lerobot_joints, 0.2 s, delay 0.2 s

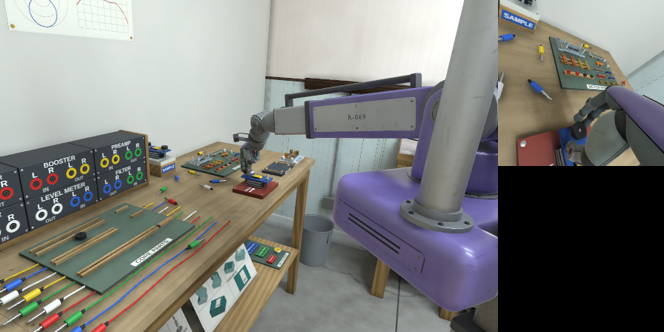R joints -12 77 118 -15 -44 25, 729 131 67, -2 -1 -100, 100 -9 -2, 30, tips 15 25 122, 24 70 122, 6 70 122, -8 31 78, -18 32 69. Torso joints 701. Base. Camera -312 568 466, 87 -37 -32, -38 -92 5
{"j1.pos": -12.4, "j2.pos": 77.3, "j3.pos": 118.3, "j4.pos": -15.2, "j5.pos": -43.7, "j6.pos": 25.1, "grip.pos": 33, "thumb_x.pos": 15.2, "thumb_y.pos": 24.8, "thumb_z.pos": 121.7, "index_x.pos": 23.8, "index_y.pos": 70.4, "index_z.pos": 122.5, "middle_x.pos": 6.3, "middle_y.pos": 70.0, "middle_z.pos": 122.4, "ring_x.pos": -8.4, "ring_y.pos": 31.3, "ring_z.pos": 77.7, "little_x.pos": -17.7, "little_y.pos": 32.3, "little_z.pos": 69.0, "t1.pos": 701.2, "forward.pos": 0.0, "left.pos": 0.0, "turn_left.pos": 0.0}

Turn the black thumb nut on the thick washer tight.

{"j1.pos": -3.7, "j2.pos": 77.7, "j3.pos": 146.4, "j4.pos": 29.9, "j5.pos": -52.0, "j6.pos": -53.9, "grip.pos": 33, "thumb_x.pos": 15.3, "thumb_y.pos": 24.7, "thumb_z.pos": 121.7, "index_x.pos": 24.2, "index_y.pos": 71.1, "index_z.pos": 123.3, "middle_x.pos": 6.2, "middle_y.pos": 70.8, "middle_z.pos": 122.4, "ring_x.pos": -8.3, "ring_y.pos": 31.0, "ring_z.pos": 77.1, "little_x.pos": -17.6, "little_y.pos": 32.7, "little_z.pos": 70.8, "t1.pos": 701.2, "forward.pos": 0.0, "left.pos": 0.1, "turn_left.pos": 0.0}
